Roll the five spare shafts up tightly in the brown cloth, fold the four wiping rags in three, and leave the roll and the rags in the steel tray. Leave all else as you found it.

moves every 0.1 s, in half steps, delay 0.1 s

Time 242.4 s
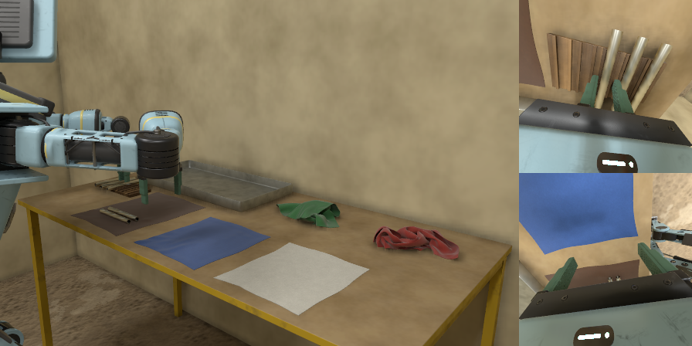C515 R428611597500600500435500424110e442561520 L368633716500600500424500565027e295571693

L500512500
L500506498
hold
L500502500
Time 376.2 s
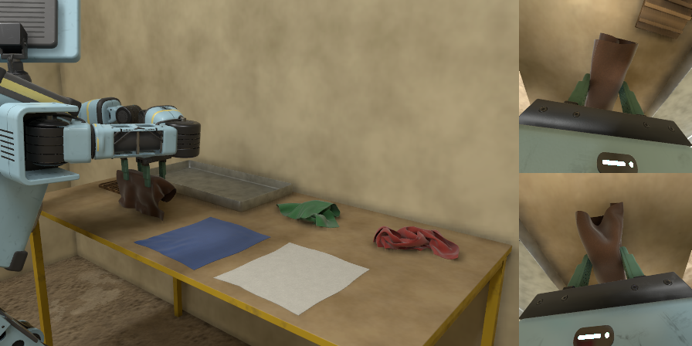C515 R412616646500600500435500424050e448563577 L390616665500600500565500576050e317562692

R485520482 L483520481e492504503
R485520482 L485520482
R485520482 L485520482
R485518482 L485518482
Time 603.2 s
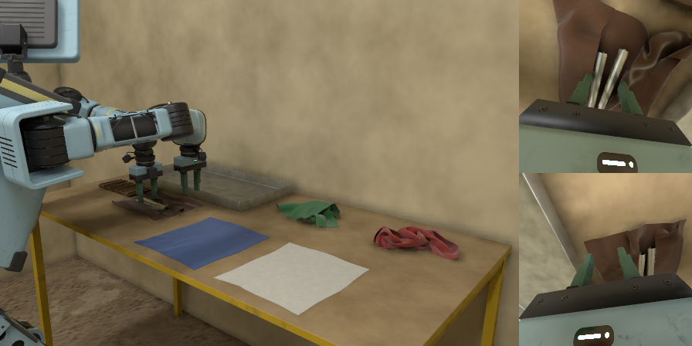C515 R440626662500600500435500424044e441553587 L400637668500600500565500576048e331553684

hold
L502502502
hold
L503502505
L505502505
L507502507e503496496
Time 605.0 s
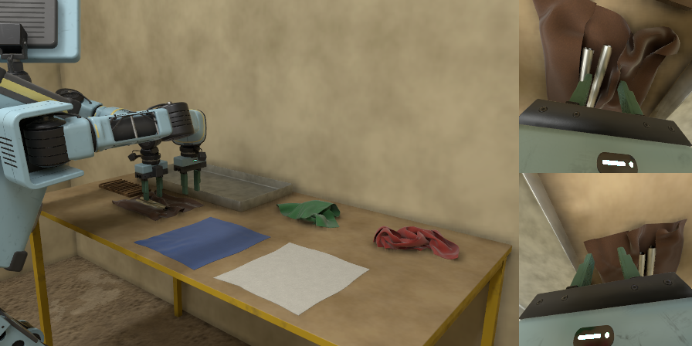C515 R440626662500600500435500424044e441553587 L404636673500600500565500576048e333554682

L488498488
L490498488
L493498491
hold
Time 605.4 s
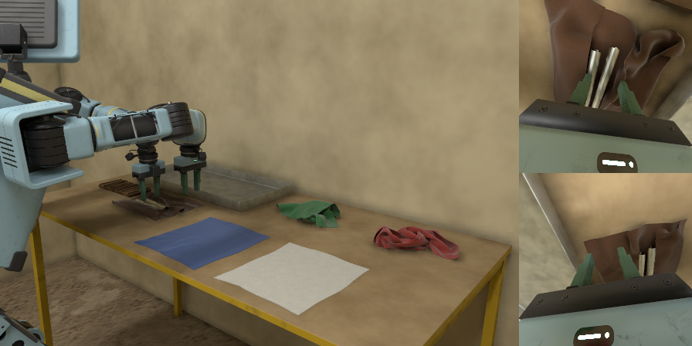C515 R440626662500600500435500424044e441553587 L402635670500600500565500576048e331553683

hold
hold
L500504500
L500506498
L500508500
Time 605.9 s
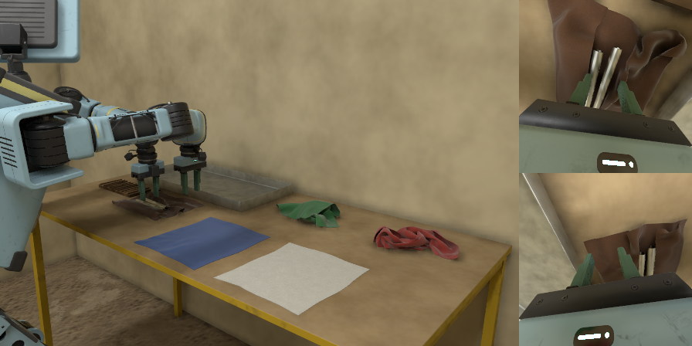C515 R440626662500600500435500424044e441553587 L402635670500600500565500576048e331553683

L500508500
L500508500
L502506502
L503504505
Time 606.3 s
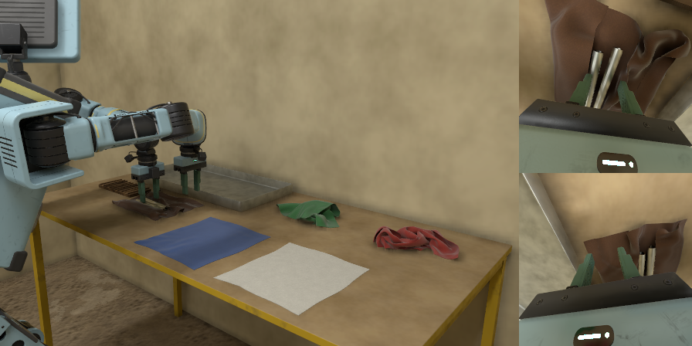C515 R440626662500600500435500424044e441553587 L402637670500600500565500576048e331554683

L505504507
L507504507
L507504507
L507504509
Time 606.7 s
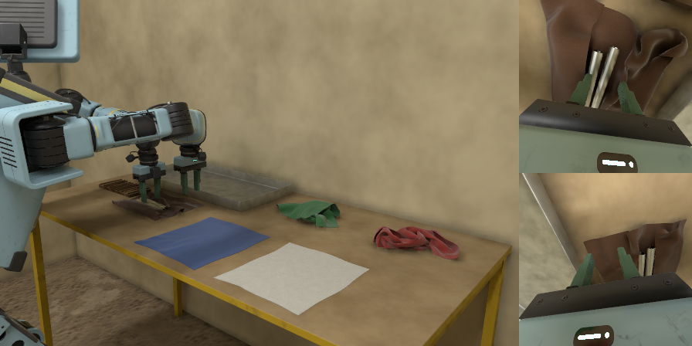C515 R440626662500600500435500424044e441553587 L403637671500600500565500576048e332555683

L507504509
L507504509e507498495
L507504509
L507502509
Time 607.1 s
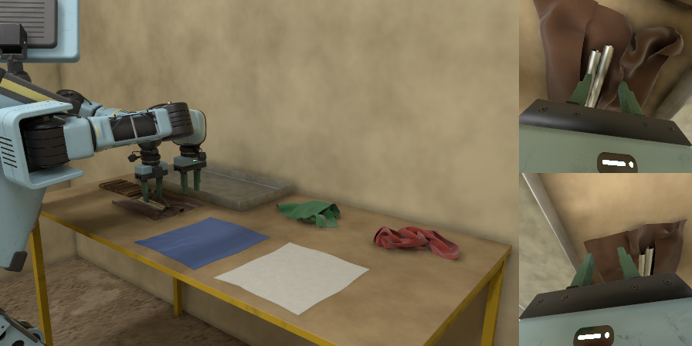C515 R440626662500600500435500424044e441553587 L404637672500600499565501576048e333555682

L505500507
L503496507
L502492502
L497490495
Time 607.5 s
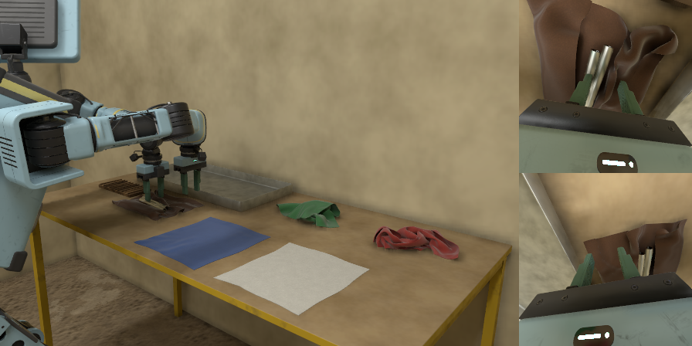C515 R440626662500600500435500424044e441553587 L405637674500600500565500576048e334555681

L492494489
L488498486
L486498486
L490498488
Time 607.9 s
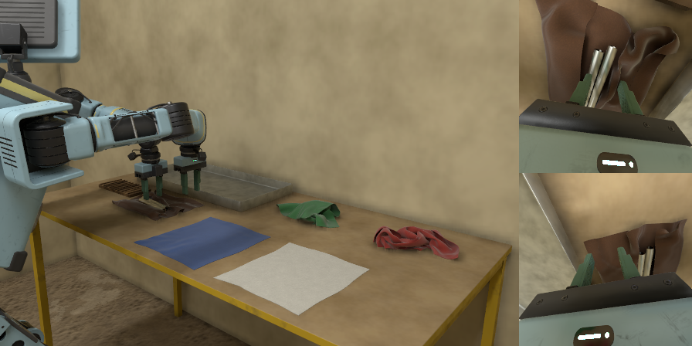C515 R440626662500600500435500424044e441553587 L404635672500600500565500576048e332554682

L491500491
hold
hold
hold
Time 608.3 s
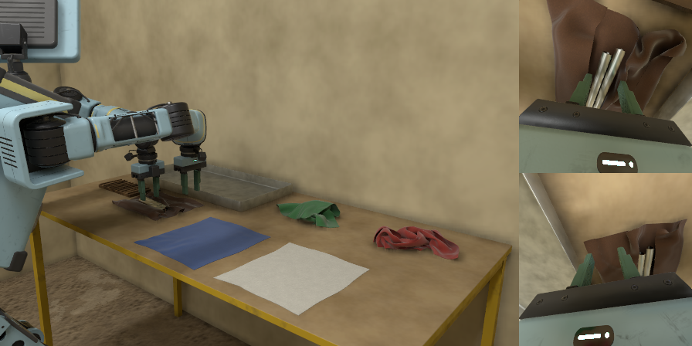C515 R440626662500600500435500424044e441553587 L402635670500600500565500576048e331553683

L500500498500502500500
L498500498500504500496
L498500498500506500500
L498502498500508500497
L499502496500510500500
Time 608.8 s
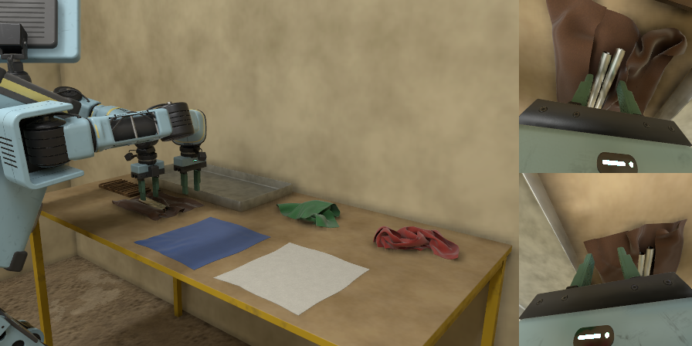C515 R440626662500600500435500424044e441553587 L402635670500600500567500574044e331553683

L496502497500510500500
L498504498500508500500
L498506498
L500510500500502500500
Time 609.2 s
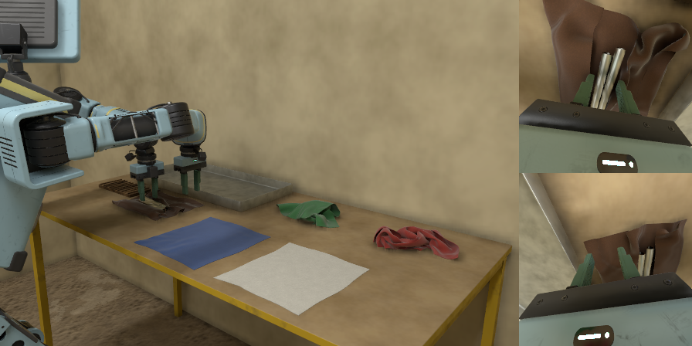C515 R440626662500600500435500424044e441553587 L401636669500600500572500569041e331553684

L500512500
L500514500
L500514500500500500497
L500512500
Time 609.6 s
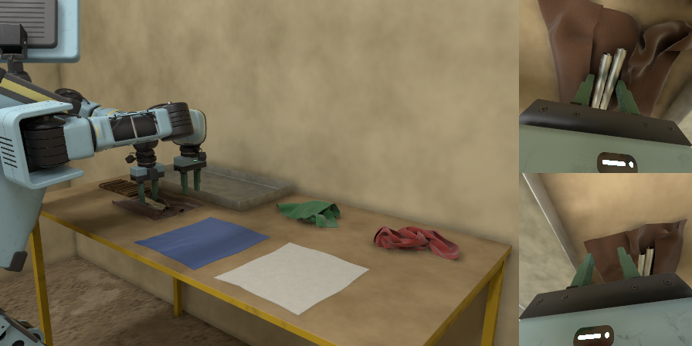C515 R440626662500600500435500424044e441553587 L401638669500600500573500569041e331555683

L500508500e505498497
hold
hold
hold
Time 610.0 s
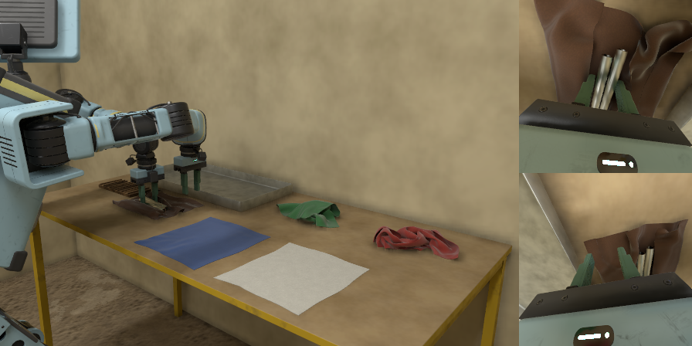C515 R440626662500600500435500424044e441553587 L401640669500600500573500569038e332555683

hold
hold
L498500500500500500494
hold
L500500500500500500497
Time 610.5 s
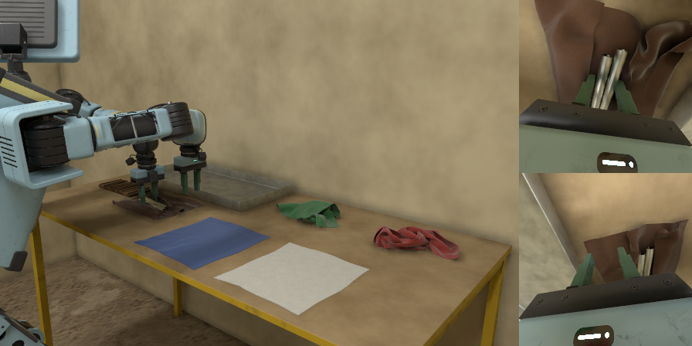C515 R440626662500600500435500424044e441553587 L401640669500600500573500569033e332555683

hold
L500500500500500500494
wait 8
L500496500
L500492498
L500488498
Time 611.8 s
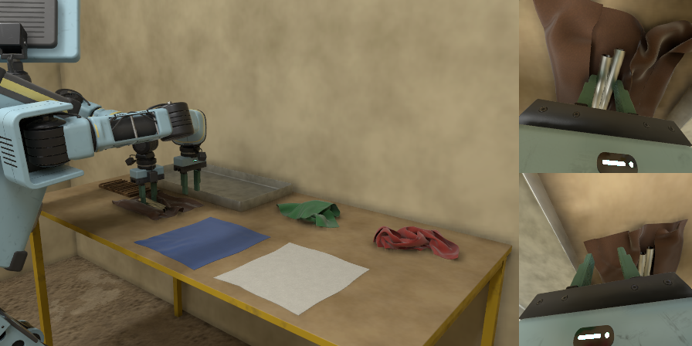C515 R440626662500600500435500424044e441553587 L401640669500600500573500569032e332555683

L500486498
L500484500
L498484498
L497482495
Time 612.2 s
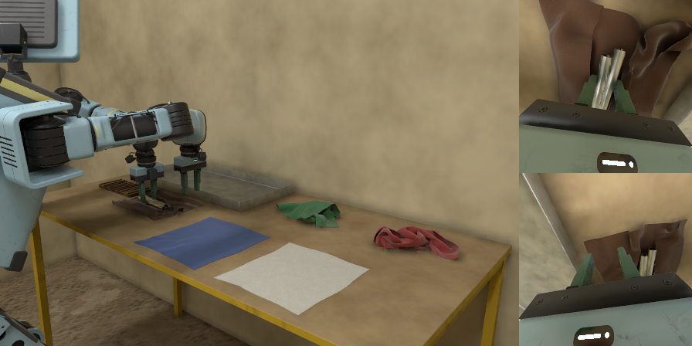C515 R440626662500600500435500424044e441553587 L401637669500600500573500568032e331553683

L495480495
R500500500 L493480493
L492484489500498500500
L488488486500496500500
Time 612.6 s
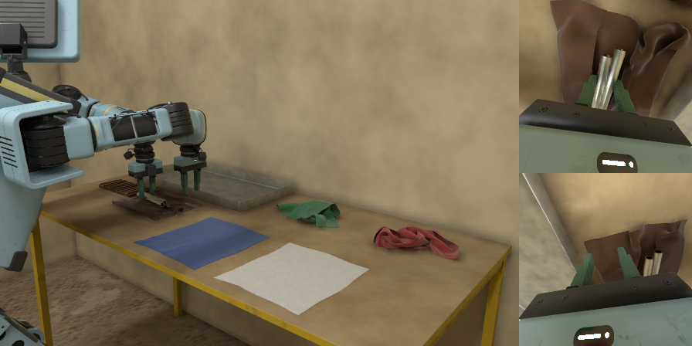C515 R440626662500600500435500424044e441553587 L400633668500600500573500569032e330551684

L485492482500496500500
L483496479500494500500
L481498477498492500500e493486503
L481498477498492500500
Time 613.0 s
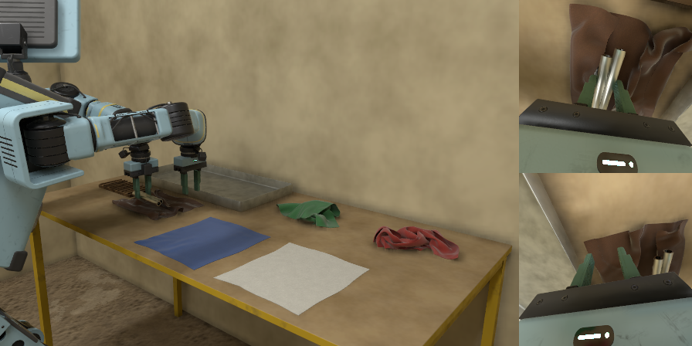C515 R440626662500600500435500424044e441553587 L397632664500600501570500571032e328549685

L481498479500494500500
L483498481500494500500
L488500484
L494500489500496500500
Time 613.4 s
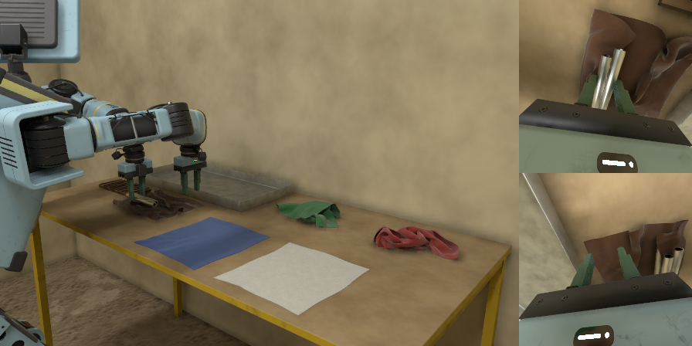C515 R440626662500600500435500424044e441553587 L393632659500600500567500575032e327547685

L497498493
L498498498
hold
hold
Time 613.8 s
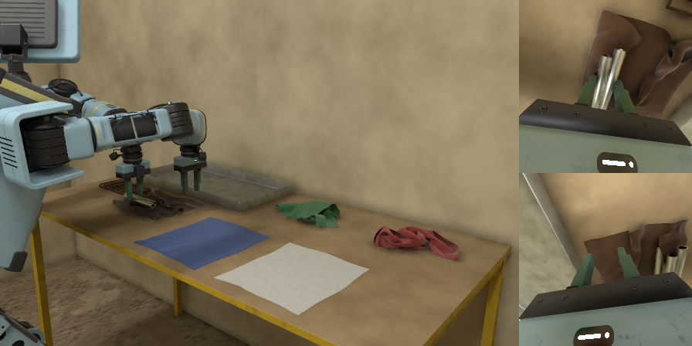C515 R440626662500600500435500424044e441553587 L392632658500600501565500576032e327546685

hold
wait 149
L502498502
L505498507
L510500512
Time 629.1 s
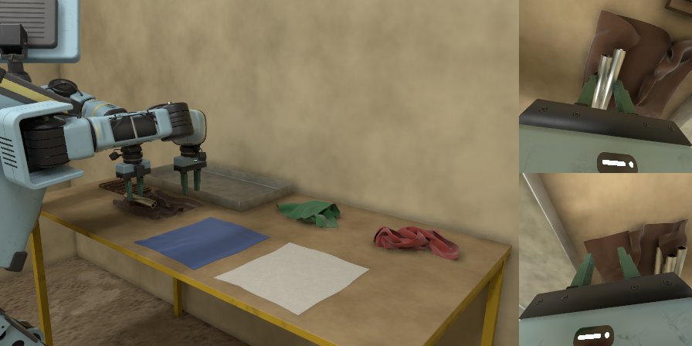C515 R440626662500600500435500424044e441553587 L392632658500600501565500576032e327546686

L514500516
L515500518
L517500519
L517502519
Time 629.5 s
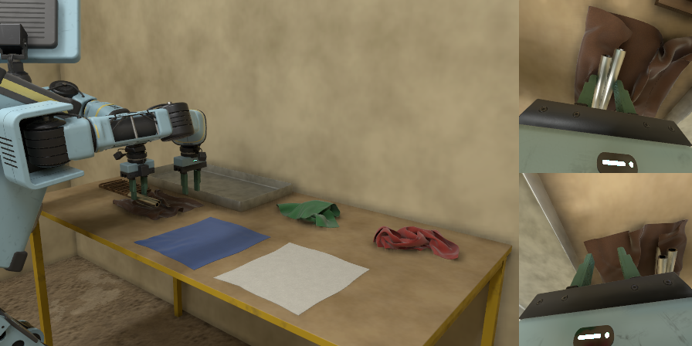C515 R440626662500600500435500424044e441553587 L395632662500600500565500576032e328548685

L517502521
L517502521
L517500521e507502495
L515498518e507500495
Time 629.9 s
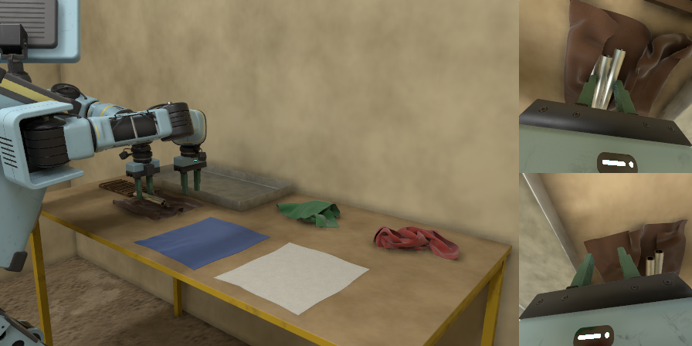C515 R440626662500600500435500424044e441553587 L399633666500600500565500576032e329550684

L514494516e505502497
L510488512e500496498
L509480509
L502478502
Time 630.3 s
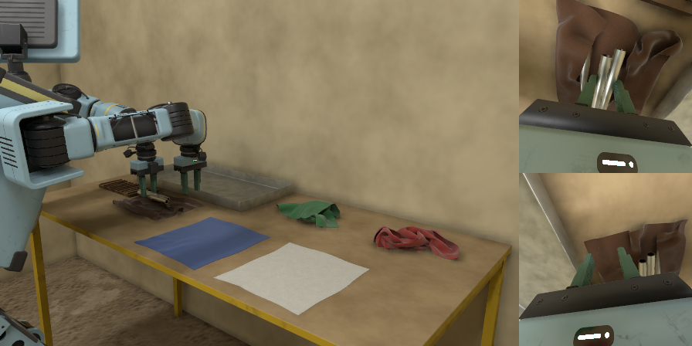C515 R440626662500600500435500424044e441553587 L402632669500600500565500576032e331550683

L497478495
L490480488
L486484484
L488490486
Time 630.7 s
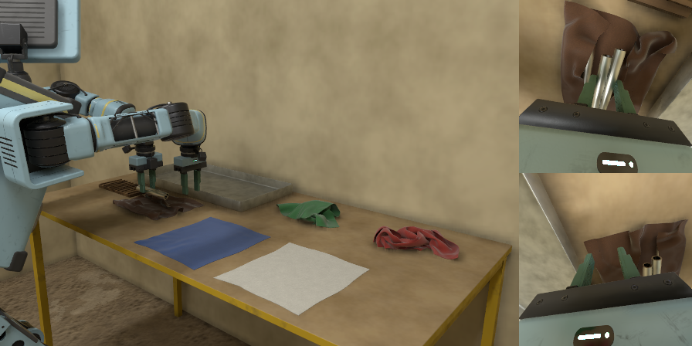C515 R440626662500600500435500424044e441553587 L400628668500600501565500576032e330548684

L493494491
L497496493
hold
hold
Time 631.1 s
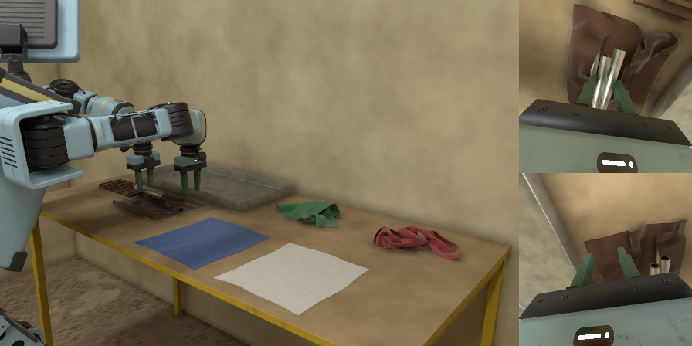C515 R440626662500600500435500424044e441553587 L399627666500600501565500576032e329546684

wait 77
L497500495
L492500489
L485502480
L482504473e496490501
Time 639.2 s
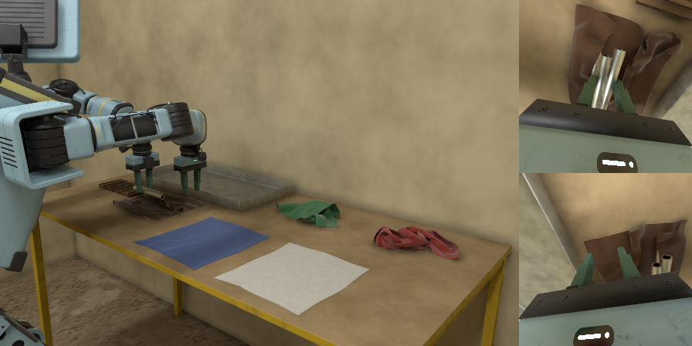C515 R440626662500600500435500424044e441553587 L398627665500600501565500576032e328546685

L480506471e496490501
L482506473498500500500e496492501
L486510482e498500502
L492516489
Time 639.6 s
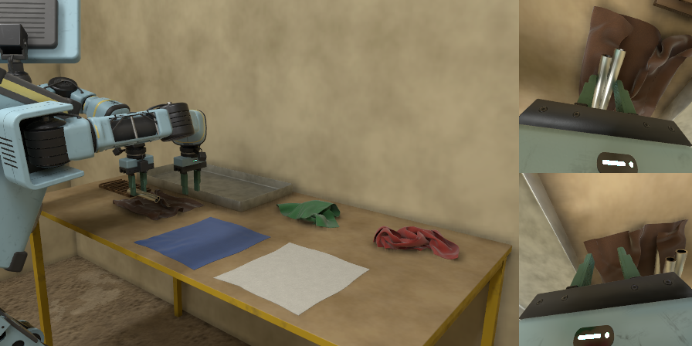C515 R440626662500600500435500424044e441553587 L394628659500600500565500576032e328545685

L495518493
L499514496
L500514498
L500514500
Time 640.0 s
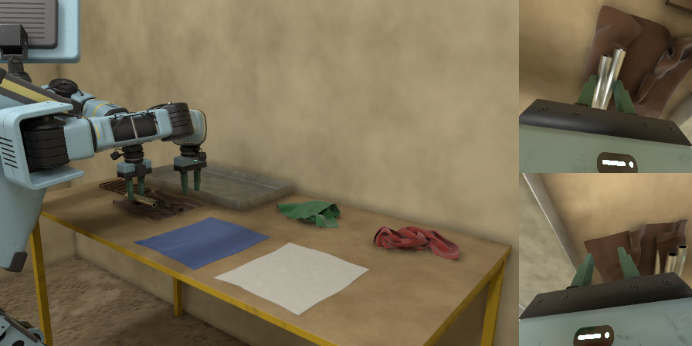C515 R440626662500600500435500424044e441553587 L393632658500600500565500576032e328546685

L500512500
L500510500
L500506500
L500504500
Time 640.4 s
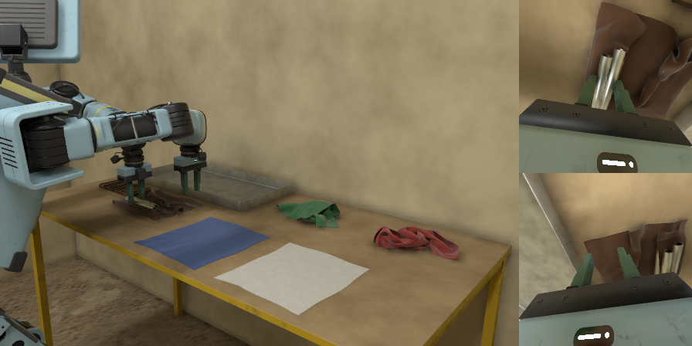C515 R440626662500600500435500424044e441553587 L393635658500600500565500576032e328548685

L500504500
hold
hold
hold
L498504500
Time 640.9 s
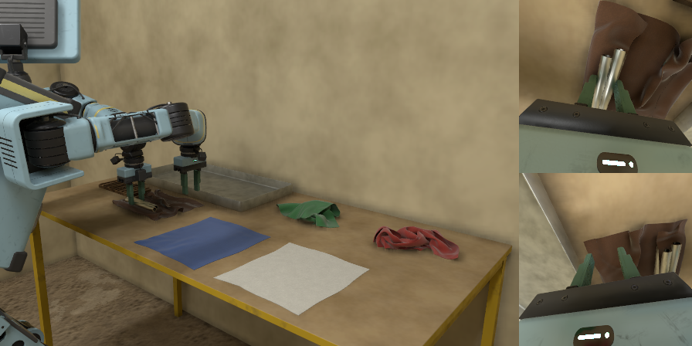C515 R440626662500600500435500424044e441553587 L393636658500600500565500576032e328549685

hold
hold
hold
hold
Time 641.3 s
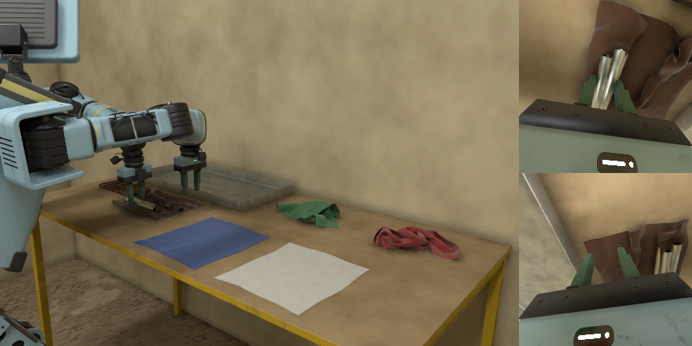C515 R440626662500600500435500424044e441553587 L393635658500600500565500576032e328549685

hold
hold
hold
hold
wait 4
